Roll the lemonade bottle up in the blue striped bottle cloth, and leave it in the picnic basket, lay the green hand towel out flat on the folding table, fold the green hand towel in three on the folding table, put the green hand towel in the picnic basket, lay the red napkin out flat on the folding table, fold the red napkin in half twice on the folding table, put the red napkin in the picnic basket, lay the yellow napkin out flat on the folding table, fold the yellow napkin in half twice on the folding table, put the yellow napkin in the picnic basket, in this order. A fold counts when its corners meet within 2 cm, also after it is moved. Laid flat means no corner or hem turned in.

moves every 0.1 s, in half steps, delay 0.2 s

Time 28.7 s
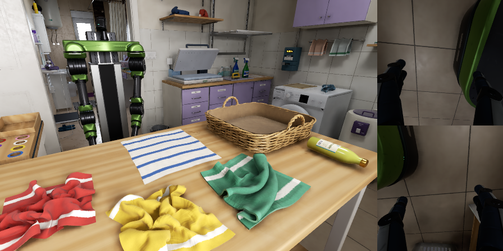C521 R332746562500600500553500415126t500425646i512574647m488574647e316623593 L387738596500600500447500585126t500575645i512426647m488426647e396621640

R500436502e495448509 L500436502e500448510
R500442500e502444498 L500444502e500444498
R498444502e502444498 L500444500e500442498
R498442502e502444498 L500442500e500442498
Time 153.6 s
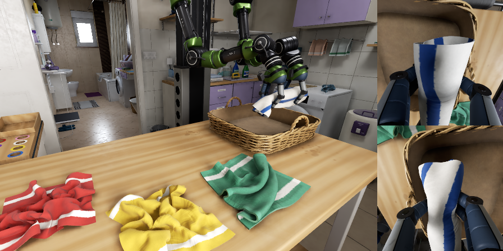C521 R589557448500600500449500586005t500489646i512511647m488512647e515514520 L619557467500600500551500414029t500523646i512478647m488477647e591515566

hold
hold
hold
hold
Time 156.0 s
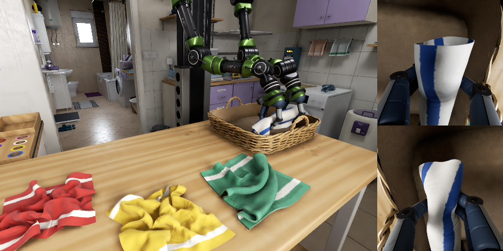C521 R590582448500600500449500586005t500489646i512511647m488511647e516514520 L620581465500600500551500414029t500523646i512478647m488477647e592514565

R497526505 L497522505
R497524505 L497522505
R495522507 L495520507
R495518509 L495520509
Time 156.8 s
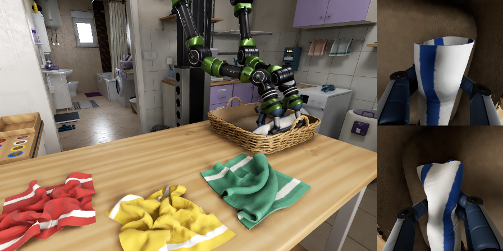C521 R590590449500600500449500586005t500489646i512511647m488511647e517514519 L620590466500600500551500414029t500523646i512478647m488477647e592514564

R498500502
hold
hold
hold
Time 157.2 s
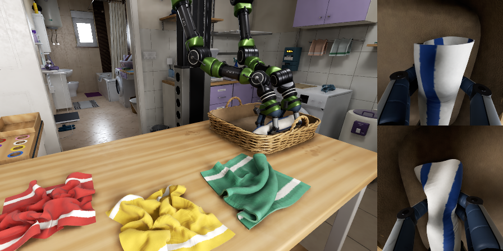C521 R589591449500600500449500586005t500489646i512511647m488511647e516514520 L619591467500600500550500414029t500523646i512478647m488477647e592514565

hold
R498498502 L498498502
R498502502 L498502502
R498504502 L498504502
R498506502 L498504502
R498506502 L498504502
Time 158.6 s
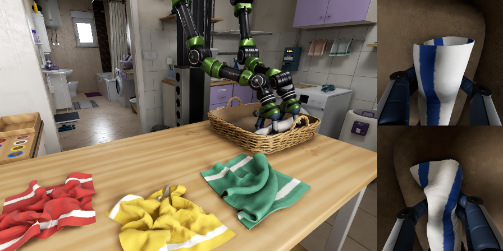C521 R589595450500600500449500586005t500489646i512511647m488511647e517514519 L619594467500600500550500414029t500523646i512478647m488477647e592514564

R498498502 L498496502
hold
hold
hold
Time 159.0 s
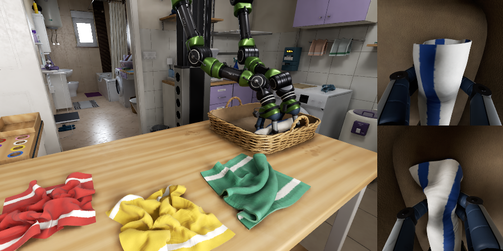C521 R589595450500600500449500586005t500489646i512511647m488511647e517513519 L619595468500600500550500414029t500523646i512478647m488477647e592514564

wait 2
L498498500
Rt500494501i500507501m500506501 Lt500504500i500496500m500496500
Rt500476502i500524502m500523502 Lt500516501i500483501m500484501
R498496500t500467501i500534501m500532501 Lt500526500i500473500m500474500
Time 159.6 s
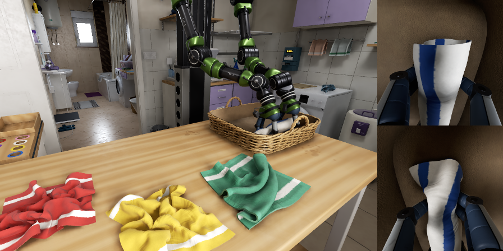C521 R589595450500600500449500586005t500489646i512511647m488511647e517514519 L619595468500600500550500414029t500523646i512478647m488477647e592514564

Rt500464499i500531500m500536499 Lt500525499i500474499m500475499
Rt500474497i500522498m500530497 Li500479498
R498500502t500487498i500512498m500523496 Lt500507499i500491499m500493499
Rt500496499m500507498 Li500498500
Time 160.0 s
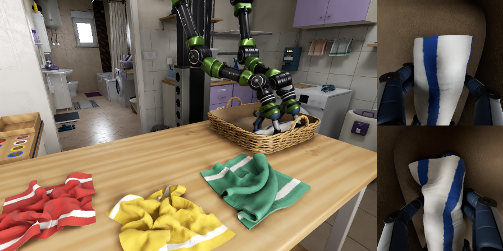C521 R589595450500600500449500586062t500459647i512540648m488538649e517514519 L619595467500600500550500414073t500546646i512456648m488456648e592514564

Rm500499500
Rm500495501 L498496502i500502500
R498496502
hold
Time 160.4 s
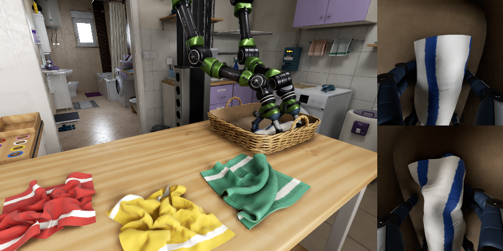C521 R589595450500600500449500586090t500447645i512552647m488556646e517514519 L619595467500600500550500414087t500553645i512448647m488449647e592514564

hold
hold
hold
hold
hold
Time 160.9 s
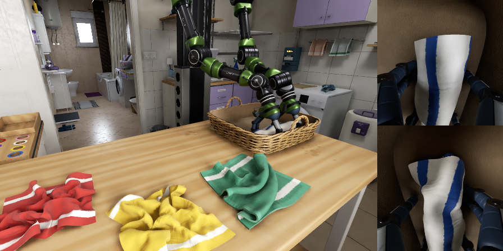C521 R589595450500600500449500586088t500447645i512552647m488552647e517514519 L619595467500600500550500414087t500553645i512449646m488449647e592514564

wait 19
Rt500496500i500504500m500503500 L498496502t500506500i500493500m500493500
R498494502 L498494502
R498492502t500497500m500503500 L498492502
R496488503 L498488500
R496486503 L498486500t500501500
R496482501 L498482500
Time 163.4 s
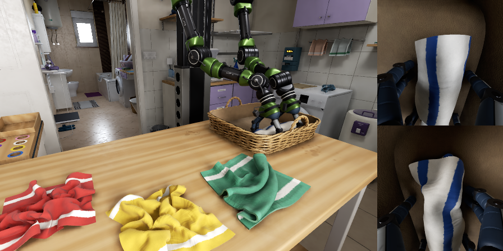C521 R589594450500600500449500586094t500443645i512555647m488555647e517514520 L619594467500600500550500414098t500558645i512442647m488443647e592514564

R498478500 L498478502
R498474502 L498474502
R498468502 L498470502
R498464502 L498464502
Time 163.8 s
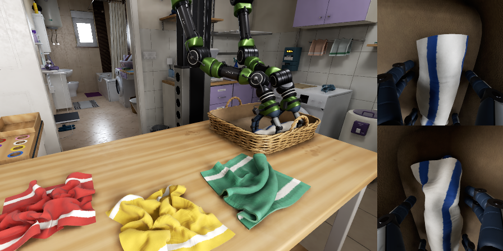C521 R588591450500600500449500586095t500443645i512555647m488555647e516514520 L619591467500600500550500414099t500559645i512442647m488442647e591514565

R498458502 L498458502
R498454502 L499452504
R499448504 L499446504
R497442505 L499440504
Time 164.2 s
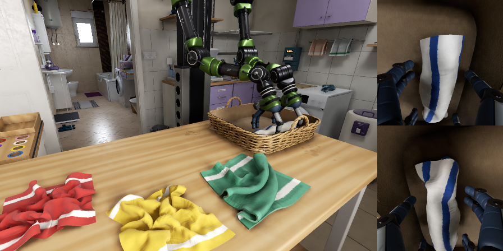C521 R588586450500600500449500586095t500443645i512555647m488555647e515515521 L619586467500600500550500414099t500559645i512442647m488442647e591515566

R495434505 L497434507
R491428506 L497426509
R487418506 L496418511
R485412507 L496412515
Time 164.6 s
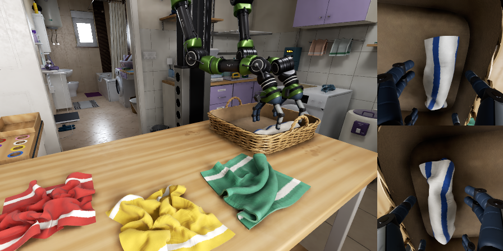C521 R588577450500600500449500586095t500443645i512555647m488555647e514515522 L619577468500600500550500414099t500559645i512442647m488442647e591515568

R483404507 L495404517
R481404507 L495404517
R485426507 L496426513
hold
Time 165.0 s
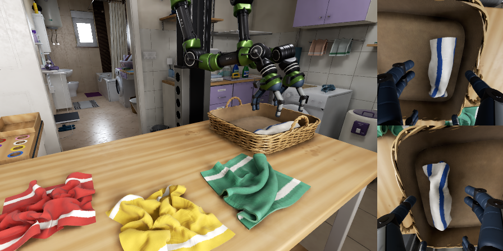C521 R586563451500600500449500586095t500443645i512556647m488555647e512516523 L618563470500600500550500414099t500559645i512442647m488442647e590516569

hold
hold
hold
hold
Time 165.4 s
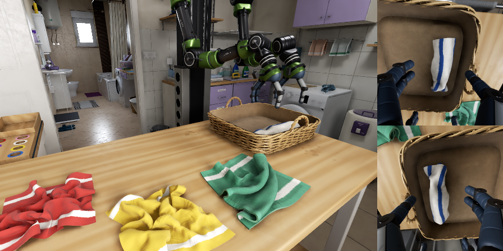C521 R584556451500600500449500586095t500443645i512556647m488555647e511516523 L618556471500600500550500414099t500559645i512442647m488442647e590516569

hold
B500495500
B500486500
B500476500
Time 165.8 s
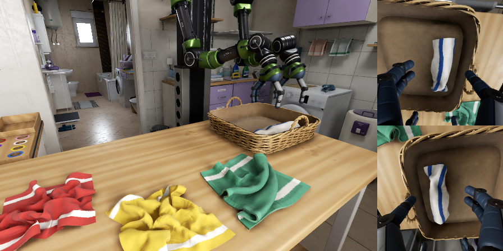C521 R584556451500600500449500586095t500443645i512556647m488555647e512516523 L618556471500600500550500414099t500559645i512442647m488442647e590516569

B501467500
B501458499
B501450499
B500444500
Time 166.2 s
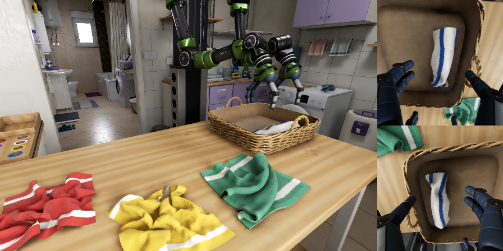C521 R576556446500600500449500586095t500443645i512556647m488555647e504516519 L609556465500600500550500414099t500559645i512442647m488442647e583516565

B501439500
B501436500
B501435499
R498498500 B501434500
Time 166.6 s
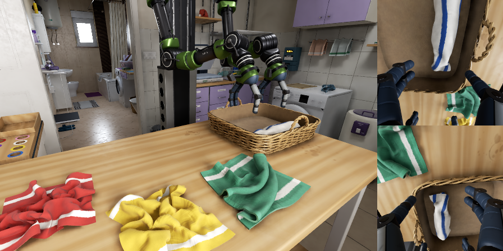C521 R554556433500600500449500586095t500443645i512556647m488555647e484516507 L588556452500600500550500413099t500559645i512442647m488442647e563516553

B501435500
B501438500
B500443499
B500448499
